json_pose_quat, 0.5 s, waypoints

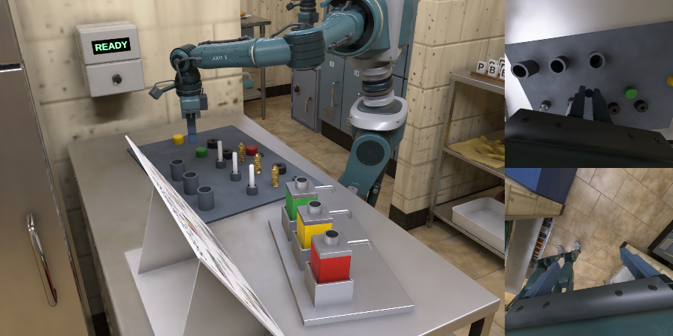R 332 -380 1088, 0 0 -100, 0 -100 0, 110. L 379 538 1010, 1 0 -100, 53 -85 1, 14. Base. Camera -198 1511 1475, 35 -82 -45, -93 -38 -2
{"right": {"position": [0.332, -0.380, 1.088], "rotation": [0.000, -1.000, 0.000, 0.000], "gripper": 0.110}, "left": {"position": [0.379, 0.538, 1.010], "rotation": [0.002, 0.961, 0.275, 0.004], "gripper": 0.014}, "base": [0.000, 0.000, 0.000]}

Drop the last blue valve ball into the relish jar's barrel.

{"left": {"position": [0.197, 0.623, 1.035], "rotation": [0.003, 0.963, 0.271, 0.003], "gripper": 0.011}}
